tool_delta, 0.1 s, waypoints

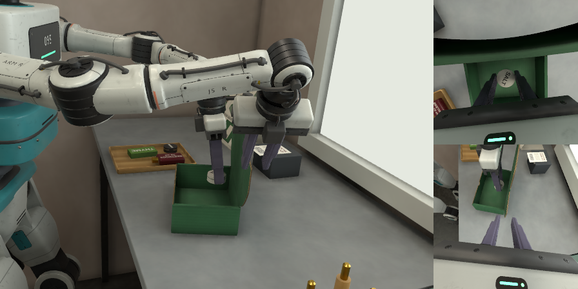R 102 307 745, -4 83 56, 100 -2 10, 30. L 39 432 946, 16 99 2, 11 0 -99, 47. Base. Camera 536, 3 35 94, 100 -8 0

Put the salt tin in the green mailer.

R500499500499500501500 L508509524500502495496 B500500500
